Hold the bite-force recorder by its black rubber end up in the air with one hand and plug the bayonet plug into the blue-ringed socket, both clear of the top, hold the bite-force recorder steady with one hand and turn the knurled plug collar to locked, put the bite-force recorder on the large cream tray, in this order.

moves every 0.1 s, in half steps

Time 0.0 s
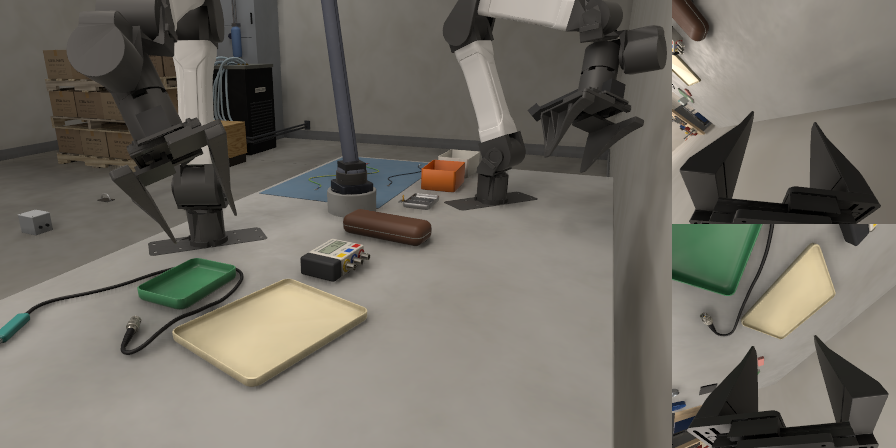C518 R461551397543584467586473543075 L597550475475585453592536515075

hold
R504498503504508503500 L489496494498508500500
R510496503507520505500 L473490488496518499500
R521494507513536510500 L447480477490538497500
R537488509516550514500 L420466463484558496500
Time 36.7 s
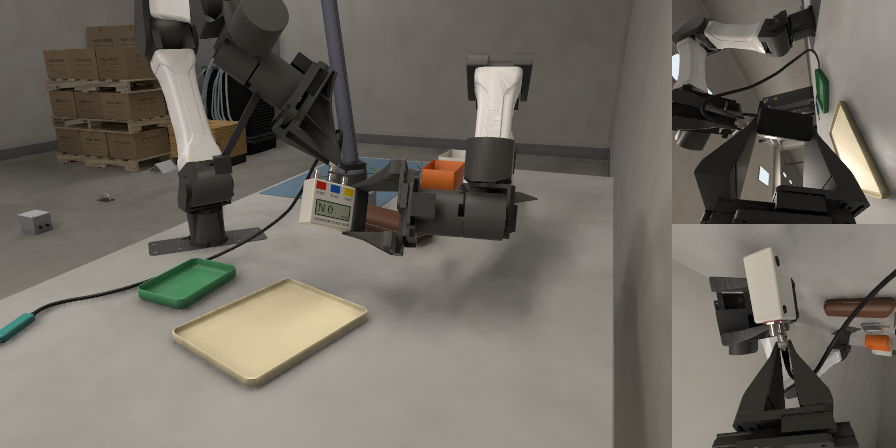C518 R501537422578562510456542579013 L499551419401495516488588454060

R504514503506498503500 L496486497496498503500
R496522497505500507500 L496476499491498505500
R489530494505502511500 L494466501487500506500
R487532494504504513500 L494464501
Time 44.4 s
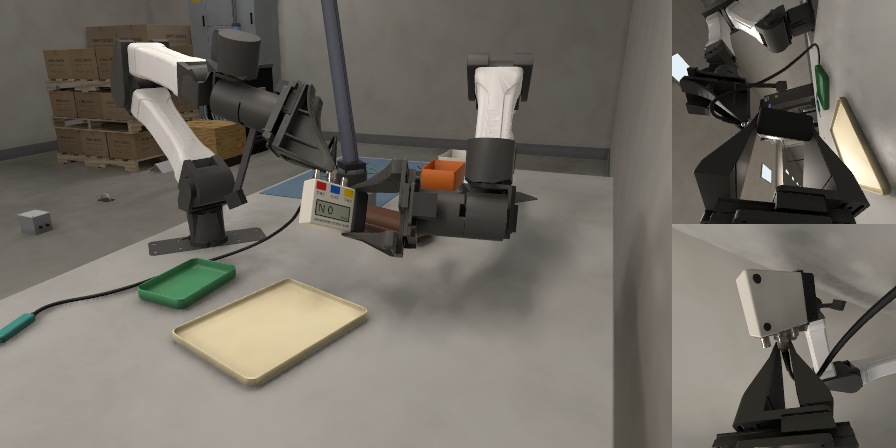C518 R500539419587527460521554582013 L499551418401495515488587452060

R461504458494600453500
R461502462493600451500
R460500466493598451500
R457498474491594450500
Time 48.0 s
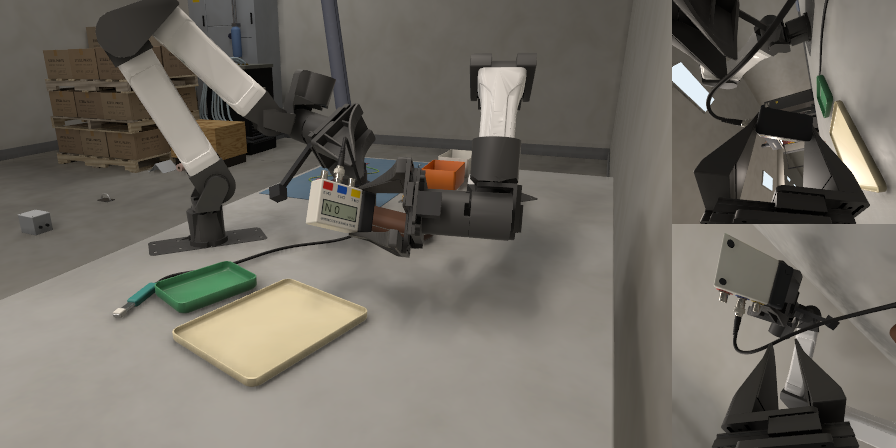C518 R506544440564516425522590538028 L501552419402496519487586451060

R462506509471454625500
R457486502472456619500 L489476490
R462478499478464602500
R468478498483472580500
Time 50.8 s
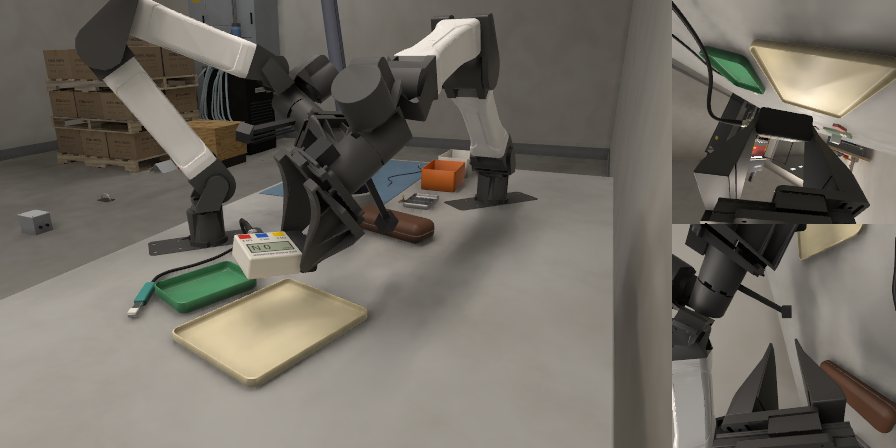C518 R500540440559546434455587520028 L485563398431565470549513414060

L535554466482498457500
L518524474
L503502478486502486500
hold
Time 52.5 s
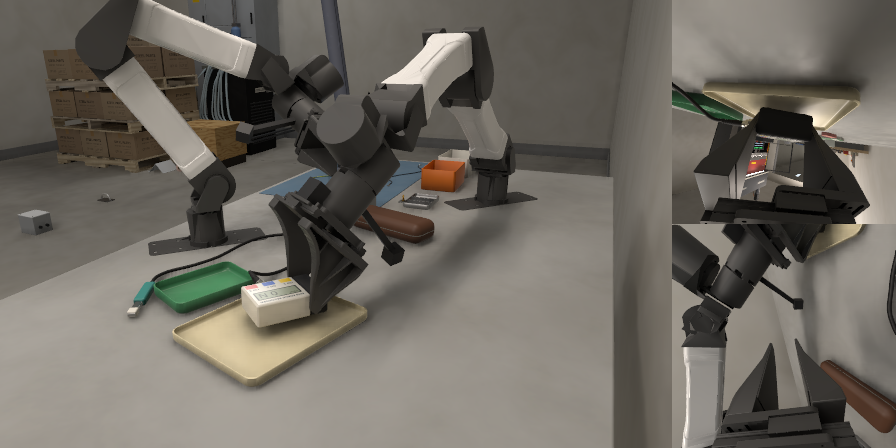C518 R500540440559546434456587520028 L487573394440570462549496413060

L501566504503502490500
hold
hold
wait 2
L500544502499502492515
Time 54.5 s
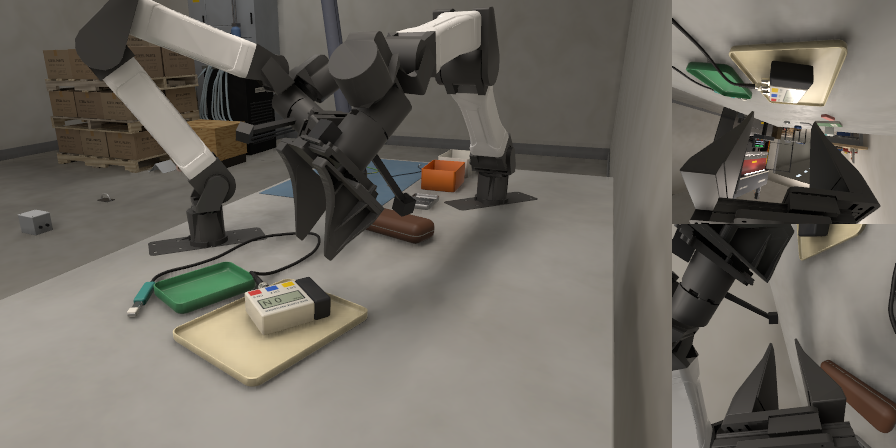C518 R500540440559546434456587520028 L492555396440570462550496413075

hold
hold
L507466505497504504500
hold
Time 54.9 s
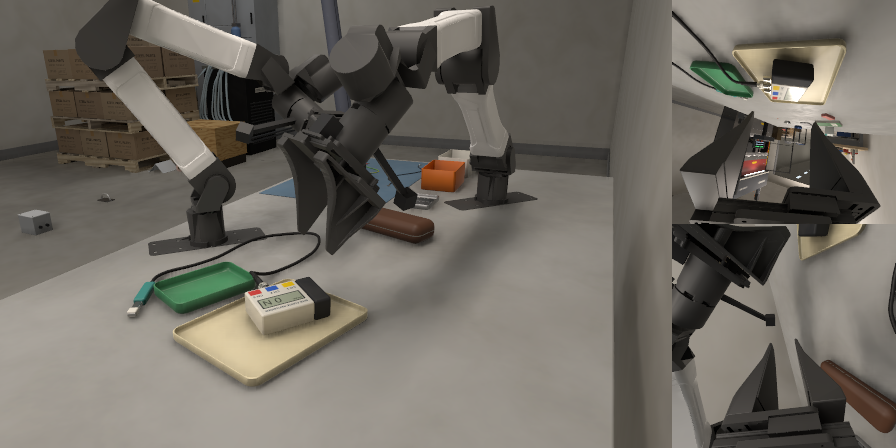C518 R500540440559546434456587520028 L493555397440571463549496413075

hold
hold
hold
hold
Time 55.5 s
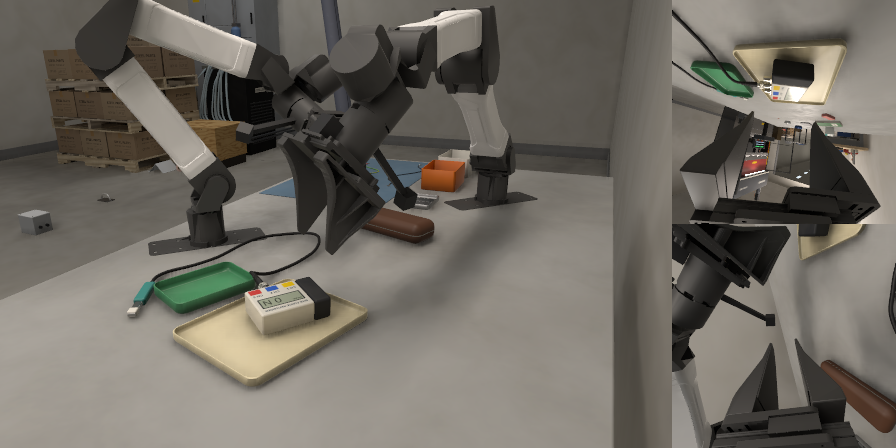C518 R500540440559546434456587520028 L493555397440571463549497413075

done
